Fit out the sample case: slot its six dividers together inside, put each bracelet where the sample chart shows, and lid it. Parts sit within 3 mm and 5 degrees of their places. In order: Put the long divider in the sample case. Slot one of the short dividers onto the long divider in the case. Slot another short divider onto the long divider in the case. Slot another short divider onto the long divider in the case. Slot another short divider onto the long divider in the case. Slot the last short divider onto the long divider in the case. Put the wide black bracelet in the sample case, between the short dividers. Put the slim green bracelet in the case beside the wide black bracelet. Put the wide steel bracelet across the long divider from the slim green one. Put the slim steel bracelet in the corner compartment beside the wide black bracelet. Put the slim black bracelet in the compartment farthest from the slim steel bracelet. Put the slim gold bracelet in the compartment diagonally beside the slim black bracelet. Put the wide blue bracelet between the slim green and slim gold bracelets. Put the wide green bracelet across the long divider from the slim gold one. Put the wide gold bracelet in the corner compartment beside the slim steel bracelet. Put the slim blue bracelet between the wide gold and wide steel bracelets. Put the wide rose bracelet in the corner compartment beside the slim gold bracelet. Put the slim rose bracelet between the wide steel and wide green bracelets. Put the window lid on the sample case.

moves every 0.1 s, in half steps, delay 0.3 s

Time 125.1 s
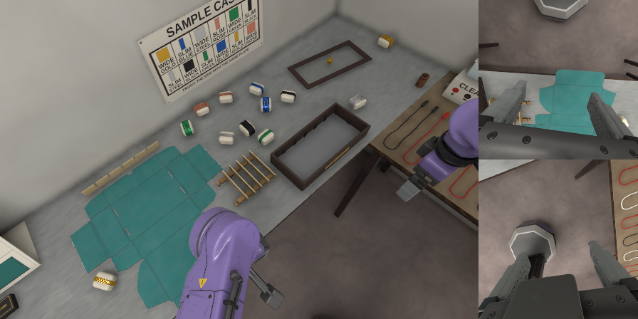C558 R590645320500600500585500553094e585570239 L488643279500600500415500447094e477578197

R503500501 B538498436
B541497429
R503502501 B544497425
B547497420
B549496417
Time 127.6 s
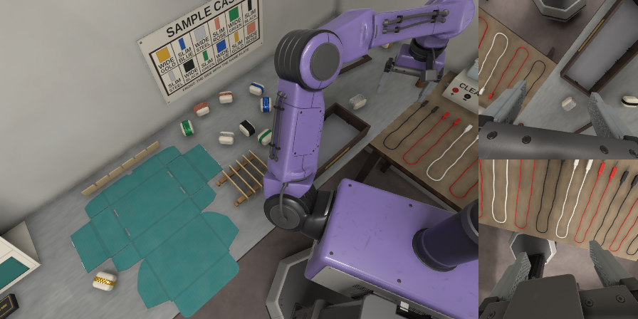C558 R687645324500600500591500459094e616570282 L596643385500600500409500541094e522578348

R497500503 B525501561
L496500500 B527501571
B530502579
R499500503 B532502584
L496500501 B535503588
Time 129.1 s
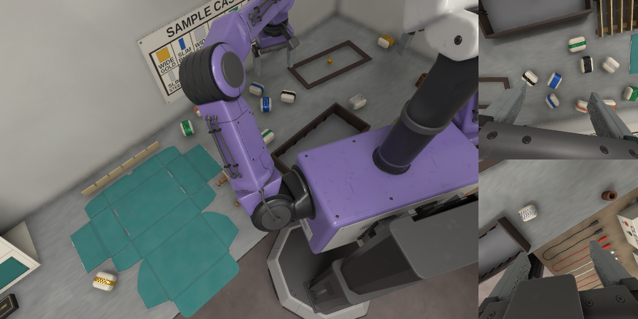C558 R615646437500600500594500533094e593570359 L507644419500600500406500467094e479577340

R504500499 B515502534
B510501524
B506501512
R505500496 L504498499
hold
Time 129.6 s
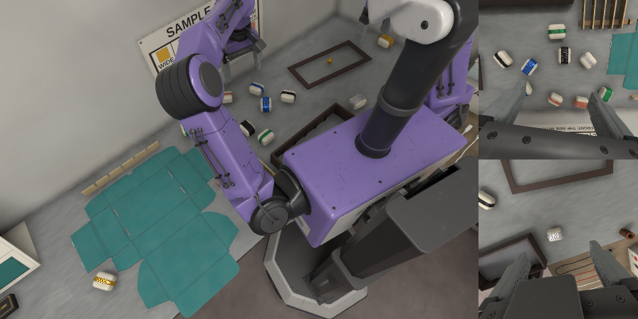C558 R593646451500600500588500547094e583570369 L488644417500600500412500453094e472577336

R504500499
hold
hold
hold
L500500500
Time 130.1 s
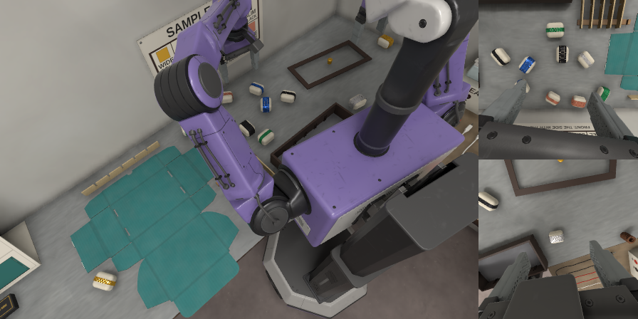C558 R592646452500600500588500548094e581570371 L487644417500600500412500452094e472577335

hold
hold
hold
L485506495500504500460 B500500500
L469512486500510500460
L437524475500520500460
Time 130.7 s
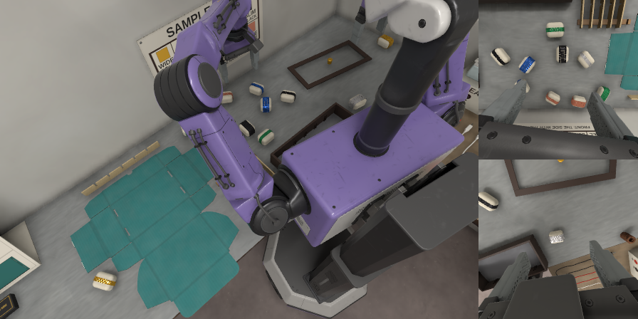C558 R591646452500600500588500548094e581570371 L487644417500600500412500452094e472577335

L413534465500528500469
L394544460500534500500e424530459
L389546458500538500500e420538456
L384546457500538500500e422544455
L386546456498538501500e429546455
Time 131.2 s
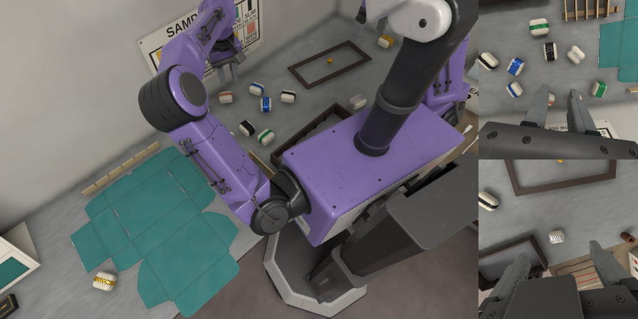C558 R591646452500600500588500548094e582570371 L473649411500600500406500467030e462580329

L386546456498536501500e435548455
L386546456498536501500e439552455
L386546456501538502500
L386546456501538502500
L386546456501538502500
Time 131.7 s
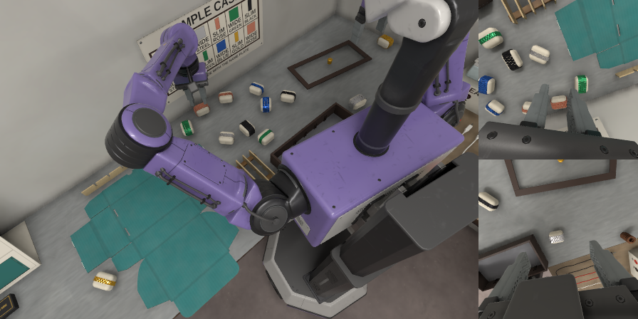C558 R591646452500600500588500548094e582570371 L447660402501600500400501496030e445591319

L386546456500536500500e462556463
L386546456498536501500e466558468
L384546457499536503500
L384544457501538502500
L386544456501538502500
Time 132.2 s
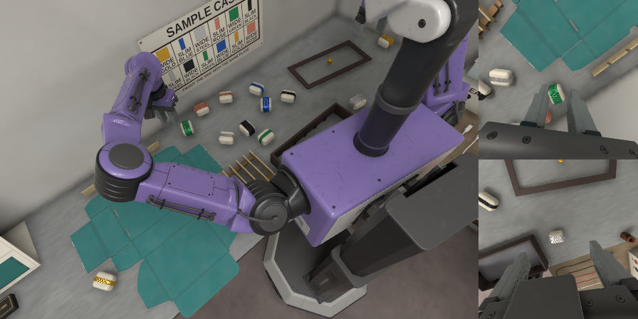C558 R591646452500600500588500548094e581570371 L424669393501600500403501523030e437601311

L386544456500538500500
L387546458501536502500
L387548458501536502500
L390552459501538502500e487544516
L397560463501538502500e488546524
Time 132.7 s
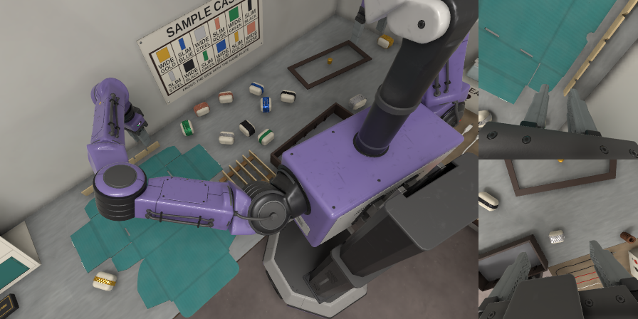C558 R591646452500600500588500548094e582570371 L398680382501600500414501551030e431613306

L412568468501534502500
L441564480501526502500
L469550491501518502500
L490528502501510502500
hold
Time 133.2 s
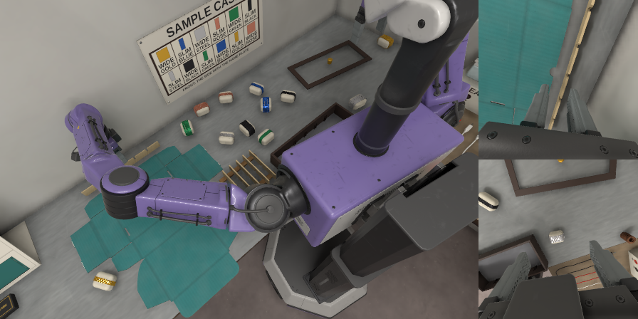C558 R591646452500600500588500548094e582570371 L375694373501600500431501573030e429622310

hold
L501500502501500502500
hold
L500500500
hold
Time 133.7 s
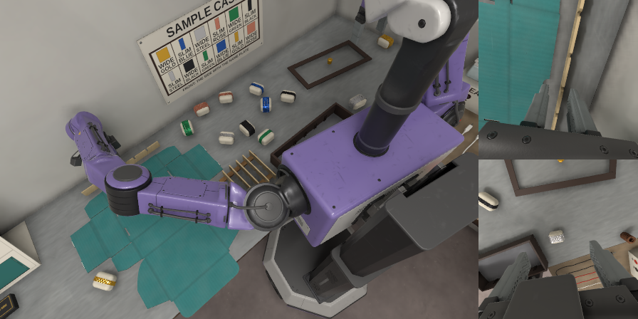C558 R591646452500600500588500548094e581570371 L373699373500600500436500577030e428626313

L496502501
L495506504
L493510505
L493514505
L495522504
L496532501
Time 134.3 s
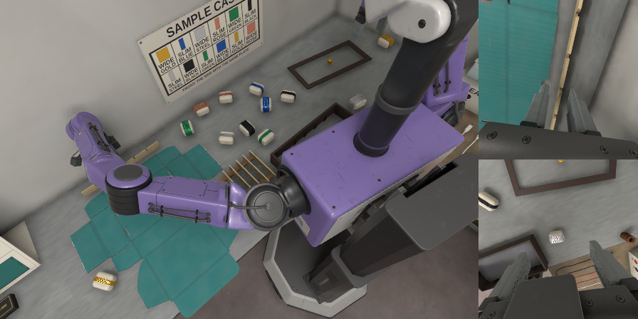C558 R591646452500600500588500548094e581570371 L372700373500600500436500577030e428626314

L498534501
L497532499
L500518500
hold
hold
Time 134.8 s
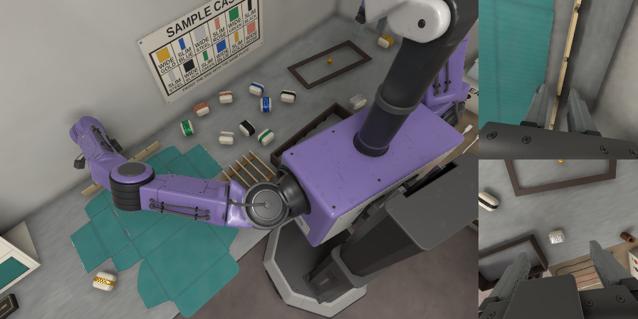C558 R591646452500600500588500548094e581570371 L371706374500600500436500577030e428629317

L500500500500500500470
hold
hold
hold
L500496500
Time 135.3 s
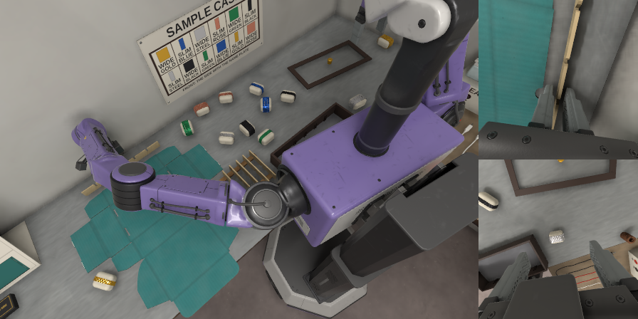C558 R591646452500600500588500548094e581570371 L371707373500600500436500577005e428629317

L500484500
L503462501
L504428500
L513402501
L544402502e503462452
L581422505
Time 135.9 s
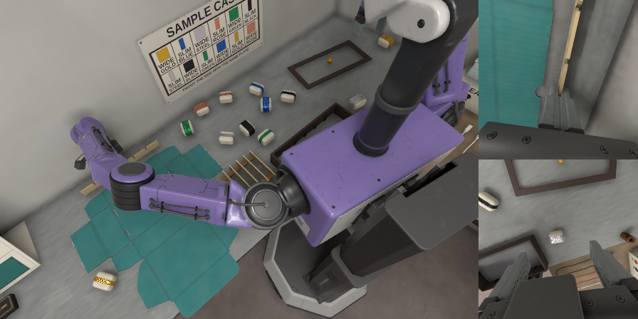C558 R591646452500600500588500548094e581570371 L371705374500600500436500577003e428628316

L612454506
L627476506
L634494508
L637498509500500496500
L637502509e503506463
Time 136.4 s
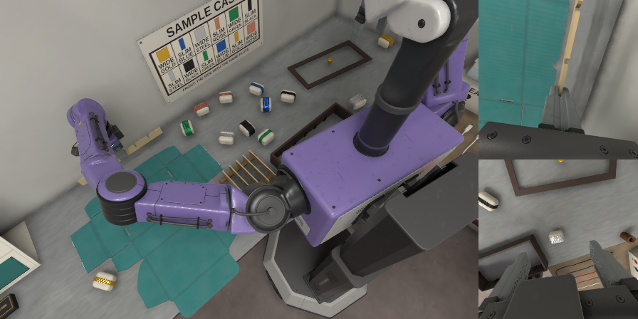C558 R591646452500600500588500548094e581570371 L385686375499600500436499577003e429620302

L636502507
L636500507
L636500507
L637500509
L637500509
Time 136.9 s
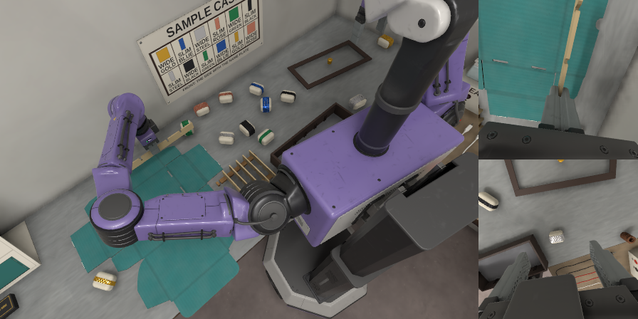C558 R591646452500600500588500548094e581570371 L416686377500600501436499577003e430620294

L637500509501500497500e505476524
L634500508e507472534
L634502508e509466544
L636502507e514456557
L637502509
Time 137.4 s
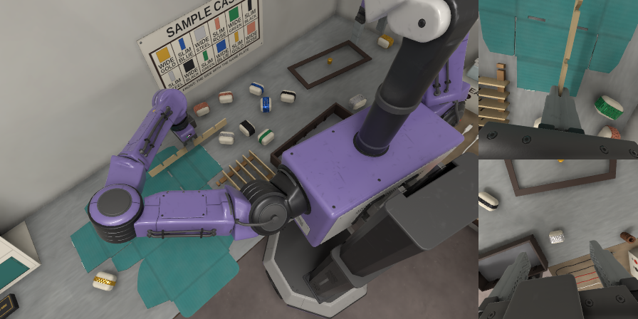C558 R591646452500600500588500548094e581570371 L446686379500600501436499577003e431614298

L637500509
L637500509500500496500
L636500507e540454585
L636500507e548458591
L636500507501500497500e558460593
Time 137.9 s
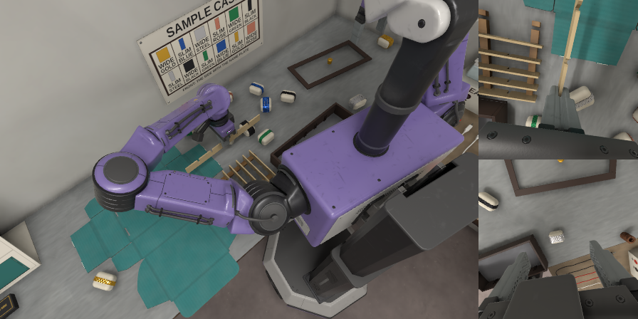C558 R591646452500600500588500548094e581570371 L476686381500600501436499577003e437602314

L637500509e569462593
L638500508e577468592
L638500508e584472588
L638502508500500496500e590478583
L637502509e596484576
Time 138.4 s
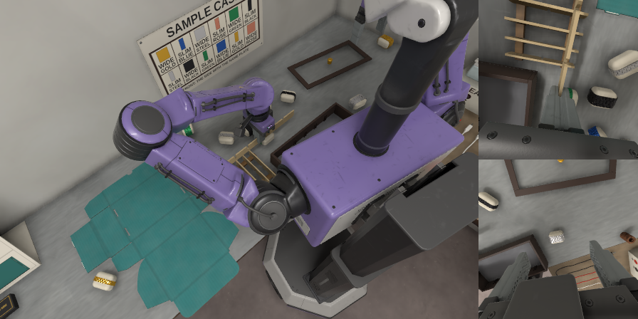C558 R591646452500600500588500548094e581570371 L503686383500600501436499577003e447594331

L636502507e600490570
L634506508e603496565
L627512506e600504558
L597522505501500497500e580510544
L563526501e553512531
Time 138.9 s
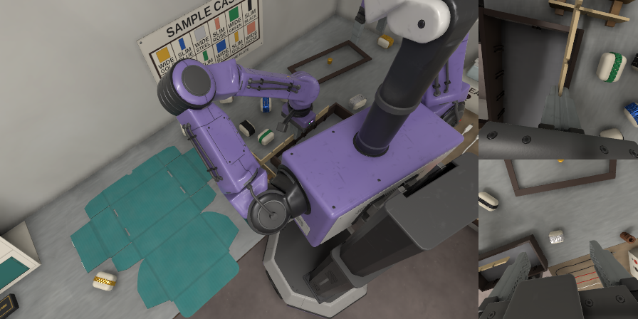C558 R591646452500600500588500548094e581570371 L536686385501600501436500577003e473589352

L530520501
hold
hold
hold
hold
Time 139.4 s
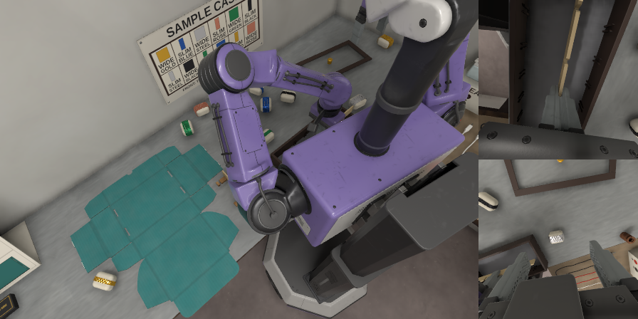C558 R592646452500600500588500548094e581570371 L552690386502600502436500577003e485590359

L501504497
L503508497
L500516496
L499520496
L499524496
L499526498499502503500
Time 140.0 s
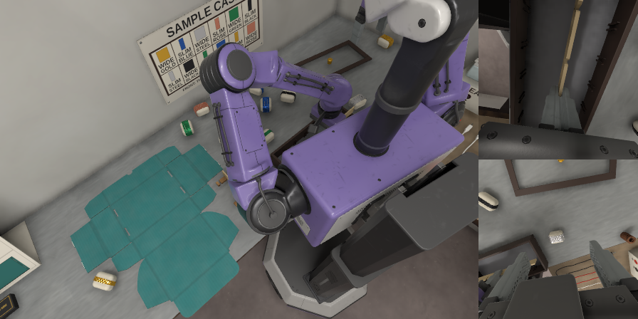C558 R591646452500600500588500548094e581570371 L553692386502600502436500577003e486591359

L500530500497500503500
L501532502497500503500
L502536499
L500534500
L499534498e508518514
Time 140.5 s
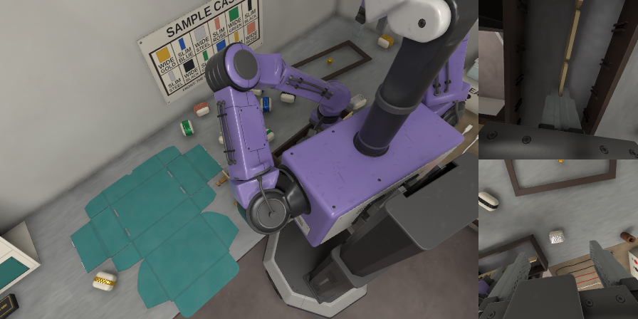C558 R591646452500600500588500548094e581570371 L552698386501600500436500577003e489593362

L500528500500500500500
L500520500
L500508500
hold
hold
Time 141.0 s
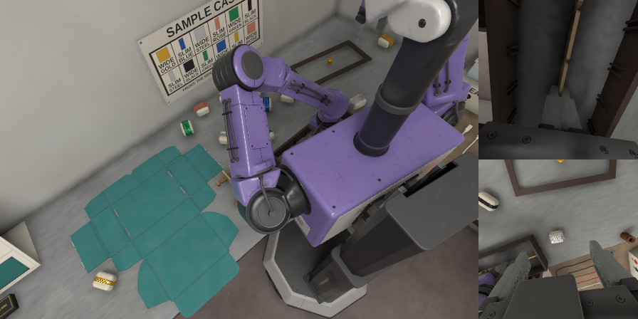C558 R591646452500600500588500548094e581570371 L552705386500600500436500577003e491597365

L500500500500500500512
hold
hold
hold
L500490500
L500474500
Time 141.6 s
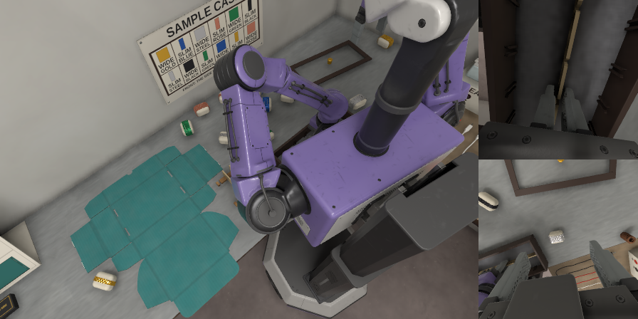C558 R591646452500600500588500548094e581570371 L552705385500600500436500577015e491597365

L500452500
L500432500
L500416500e471470470
L500408500e470470467
L499416498e473474470
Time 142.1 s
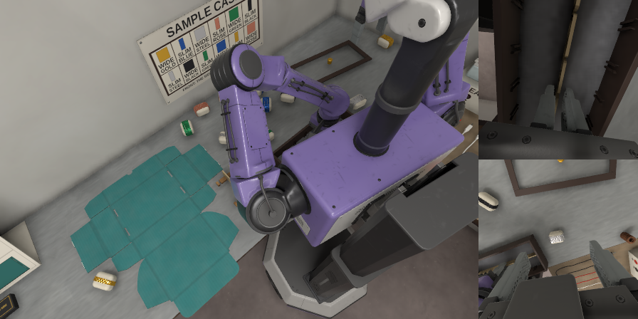C558 R591646452500600500588500548094e581570371 L553698386500600500436500577015e489593362

L500432500
L500456500
L500478500
L500492500
hold
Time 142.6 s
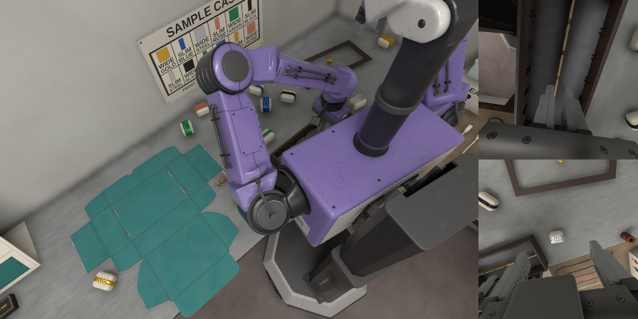C558 R591646452500600500588500548094e581570371 L553681385500600500436500577015e484588356

hold
hold
B497500505
B488500518
L499500498 B476499537
R500496494 B465498554
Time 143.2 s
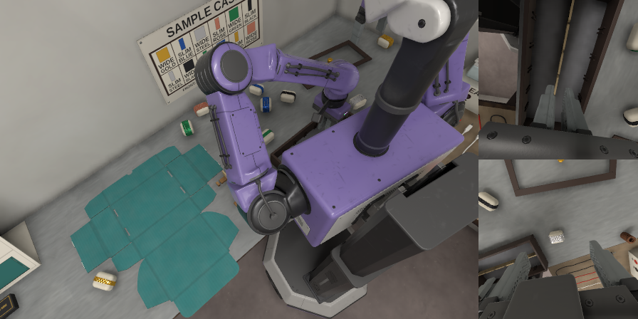C558 R591646452500600500588500548094e581570371 L553680385500600500436500577015e484587355

R498494490 L499498492 B459498564
R498496494 B458498564
B462498558
B471499545
B484499524
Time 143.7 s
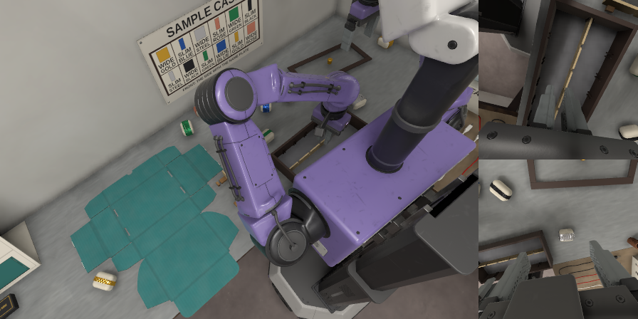C558 R578645442500600500579500561094e581570359 L550680370500600500425500566015e488587326

R500502504 L500500504 B495500501
R500504506 B500500479
B501500460
R507500502 L504500500 B500500445
R507498497 B500500436
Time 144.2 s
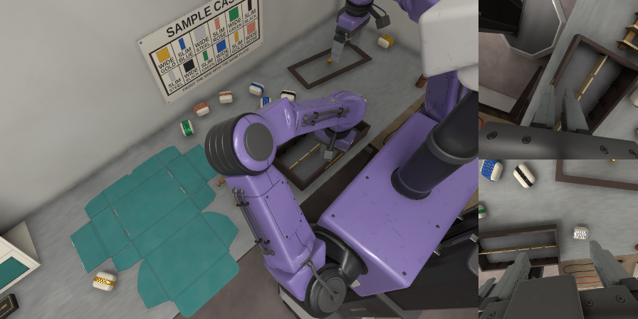C558 R570645434500600500572500569094e582570354 L550680360500600500418500558015e492587313

R506498498 B500500436
B500500444
B500500459
R496500500 B500500478
hold
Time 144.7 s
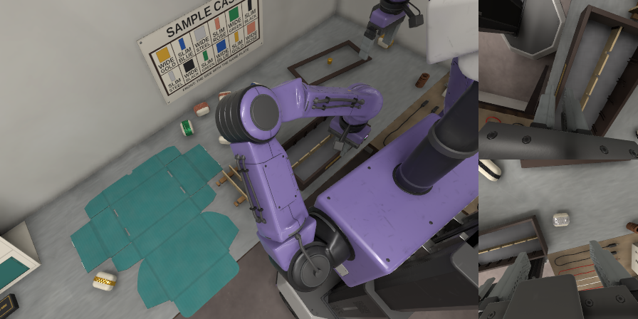C558 R596646433500600500584500555094e592570352 L562680364500600500430500572015e496587329

L497500499
R496500500
R498500501
hold
hold
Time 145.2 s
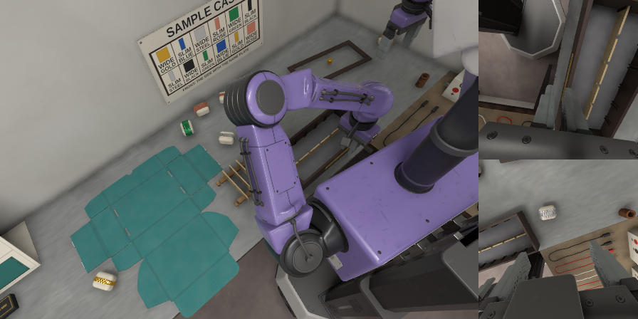C558 R606646432500600500588500548094e596570351 L567680365500600500436500577015e498587335

hold
L487502499500506500505
L471502496500514500500
L441506493500526500500
L419508491500536500500
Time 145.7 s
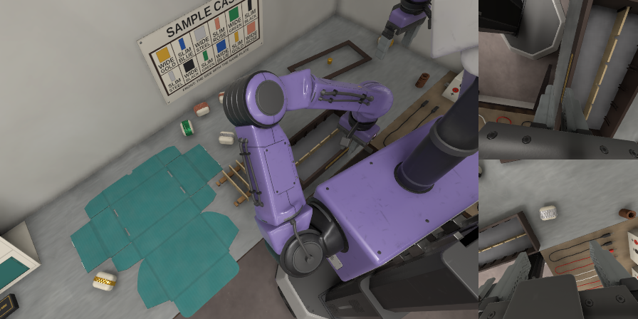C558 R606646432500600500588500548094e596570351 L567680365500600500436500577015e498587335

L403510488500542500500e404528475
L399510488500546500500e400534468
L399512488500546500500e400540459
L397512489499548503500e406540451
L397512489499546503500e410544445
